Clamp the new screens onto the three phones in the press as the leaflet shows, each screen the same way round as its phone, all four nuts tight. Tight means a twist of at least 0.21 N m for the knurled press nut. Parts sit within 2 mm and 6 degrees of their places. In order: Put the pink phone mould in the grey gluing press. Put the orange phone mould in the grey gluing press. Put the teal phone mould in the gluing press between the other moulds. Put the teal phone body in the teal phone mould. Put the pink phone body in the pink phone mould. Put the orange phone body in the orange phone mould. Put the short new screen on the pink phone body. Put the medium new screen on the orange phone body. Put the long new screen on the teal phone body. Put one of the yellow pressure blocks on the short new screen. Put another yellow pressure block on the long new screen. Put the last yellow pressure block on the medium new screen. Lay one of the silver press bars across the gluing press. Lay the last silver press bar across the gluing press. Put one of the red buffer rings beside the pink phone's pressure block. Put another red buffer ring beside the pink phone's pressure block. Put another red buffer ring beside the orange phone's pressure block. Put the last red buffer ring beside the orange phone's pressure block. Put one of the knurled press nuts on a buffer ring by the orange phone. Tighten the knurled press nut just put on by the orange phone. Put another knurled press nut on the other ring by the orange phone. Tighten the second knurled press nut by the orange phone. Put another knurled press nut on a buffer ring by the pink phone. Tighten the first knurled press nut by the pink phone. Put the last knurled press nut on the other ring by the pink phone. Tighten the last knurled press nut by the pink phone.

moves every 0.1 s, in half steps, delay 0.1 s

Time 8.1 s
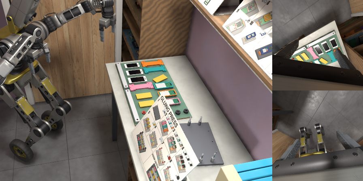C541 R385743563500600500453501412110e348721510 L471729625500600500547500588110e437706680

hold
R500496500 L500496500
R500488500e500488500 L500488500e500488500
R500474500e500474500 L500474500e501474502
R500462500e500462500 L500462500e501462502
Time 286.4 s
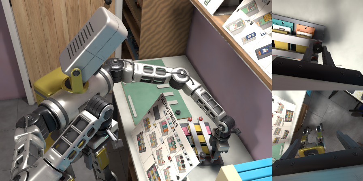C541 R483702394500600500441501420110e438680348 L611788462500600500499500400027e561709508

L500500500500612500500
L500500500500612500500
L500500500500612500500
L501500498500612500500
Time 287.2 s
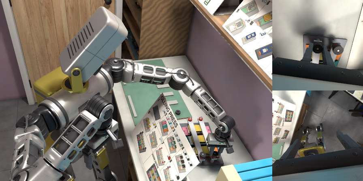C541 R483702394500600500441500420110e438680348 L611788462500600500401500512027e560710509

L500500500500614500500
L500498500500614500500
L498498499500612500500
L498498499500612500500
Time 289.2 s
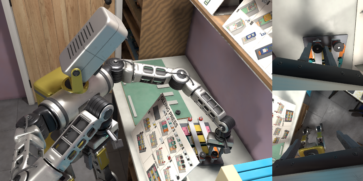C541 R483703394500600500441500420110e438680348 L611787462500600500400500509036e560710509

L500500500500386500500
L502500501500388500500
L502500501501388498500
L500500500501388498500
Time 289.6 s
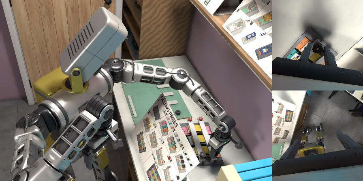C541 R483702394500600500441501420110e438680348 L611787462500600500427500432036e561709508

L500500500500388500500
L500500500500388500500
L500500500500388500500
L500500500500386500500e501492496
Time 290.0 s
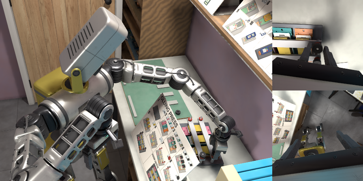C541 R483702394500600500441500420110e438680348 L611788462500600500502500400036e561709508

L499500502500386500500
L500500500500388500500
L500500500500388500500
L500500500500396500500
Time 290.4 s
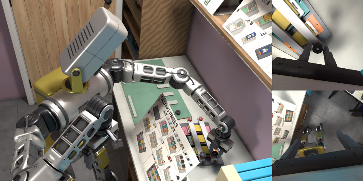C541 R483702394500600500441500420110e438681348 L611788462500600500576500434036e561708508

L498500499500434500500
L500500500500476500500
L500500500500496500500
hold
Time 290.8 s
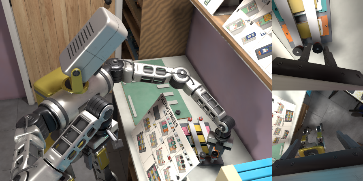C541 R483702394500600500441501420110e438681348 L611787462500600500595500469036e561708508

hold
L500500500500548500488
L500500500500594500500
L500500500500610500500
L500500500500612500500
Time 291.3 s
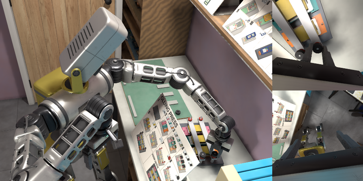C541 R483702394500600500441501420110e438681348 L611788462500600500580500439027e561708508

L500500500500614500500
L500500500500612500500
L500500500500612500500
L500500500500614500500e501496498
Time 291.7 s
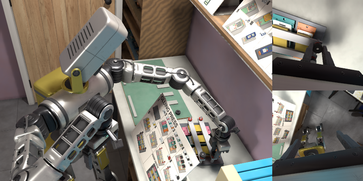C541 R483702394500600500441501420110e438681348 L611788462500600500509500400027e561709509

L500500500500614500500
L500500500500612500500
L500500500500612500500
L500500500500612500500
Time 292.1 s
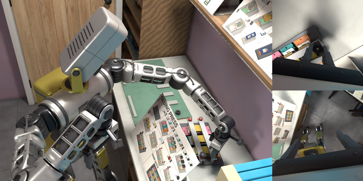C541 R483702394500600500441501420110e438680348 L611788462500600500432500427027e561709509

L500500500500612500500
L500500500500614500500
L500498500500614500500
L500498500500612500500
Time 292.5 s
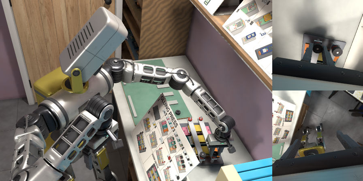C541 R483702394500600500441500420110e438680348 L611788462500600500400500502027e560710509

L500498500500612500500
L500498500500612500500
L500498500500612500500
L500498500500614500500
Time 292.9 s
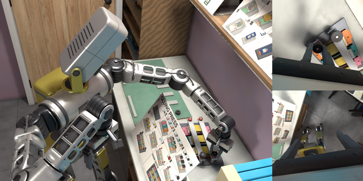C541 R483702394500600500440501420110e438680348 L611788462500600500434500575027e560711509

L500498500500614500500e501494498
L500498500500612500500
L500498500500612500500
L500498500500598500509
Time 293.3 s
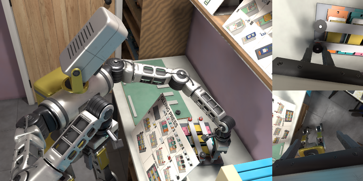C541 R483703394500600500441500420110e438680348 L611788462500600500512500599027e560710509

L500498500500524500500
L500498500500442500500
L500500500500402500500
L500500500500394500500
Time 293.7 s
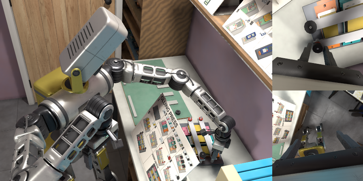C541 R483702394500600500441501420110e438680348 L611787462500600500531500595036e560711509

L500500500500394500500
L500500500500396500500
L500500500500396500500
L498500499500394500500e500492500
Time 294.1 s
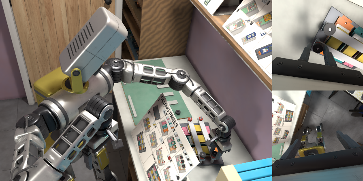C541 R483702394500600500441500420110e438680348 L611787462500600500455500589036e560711509

L498500499500394500500
L500500500500394500500
L500502500500394500500
L500502500500410500488
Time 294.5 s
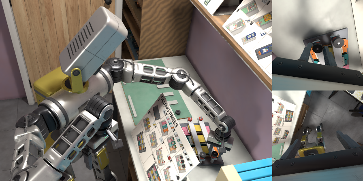C541 R483702394500600500441501420110e438680348 L611787462500600500405500531036e560710509

L500500500500482500500
L500500500500560500500
L500500500500598500500
L500500500500606500500
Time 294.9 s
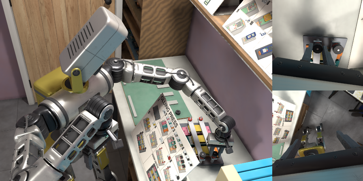C541 R483703394500600500441500420110e438680348 L611788462500600500401500515029e560710509

L500500500500606500500
L500500500500606500500
L500500500500606500500
L500498500500606500500
